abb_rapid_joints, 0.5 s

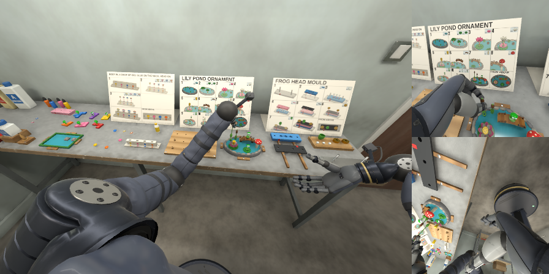R joints 54 29 -40 76 100 -93 117, 557 -62 129, -21 98 -4, -9 -6 -99, 96, tips 15 -12 123, 21 106 124, 4 106 125, -13 107 122, -28 104 102. L joints 37 16 -14 102 -4 -96 77, 653 261 126, 43 -26 -87, -52 -85 0, 0, tips 15 -37 125, 16 -58 126, 6 -45 65, -10 -42 58, -22 -41 52. Torso joints 629. Base. Head 35 42. Camera 119 48 547, 61 43 -67, 57 -82 0
T_ROB_R: MoveAbsJ [53.5,28.5,-40.3,75.8,100.2,-92.7,116.9], vmax, fine, tool0;
T_ROB_R: g_MoveTo 96.0;
T_ROB_R: Set_thumb [14.9,-12.1,123.1];
T_ROB_R: Set_index [21.1,105.7,124.2];
T_ROB_R: Set_middle [4.0,106.3,125.3];
T_ROB_R: Set_ring [-12.5,106.7,121.6];
T_ROB_R: Set_little [-28.2,104.4,102.2];
T_ROB_L: MoveAbsJ [37.4,15.9,-13.7,101.8,-3.5,-96.4,76.6], vmax, fine, tool0;
T_ROB_L: g_MoveTo 0.0;
T_ROB_L: Set_thumb [14.6,-37.5,125.0];
T_ROB_L: Set_index [15.7,-58.0,126.0];
T_ROB_L: Set_middle [6.4,-44.8,64.5];
T_ROB_L: Set_ring [-10.3,-41.7,58.0];
T_ROB_L: Set_little [-21.7,-41.4,52.4];
Set_torso [629.0];
Set_base [0.0,0.0,0.0];
Set_head [35.0,42.0];

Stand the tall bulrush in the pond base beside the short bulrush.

T_ROB_R: Set_thumb [14.9,-12.0,123.1];
T_ROB_L: MoveAbsJ [36.3,15.8,-13.6,102.0,-3.8,-95.0,77.1], vmax, fine, tool0;
T_ROB_L: g_MoveTo 0.5;
T_ROB_L: Set_thumb [15.1,-46.1,122.0];
T_ROB_L: Set_index [17.0,-49.4,123.0];
T_ROB_L: Set_middle [6.4,-44.8,64.2];
T_ROB_L: Set_ring [-10.6,-41.9,57.9];
T_ROB_L: Set_little [-21.2,-41.0,52.5];
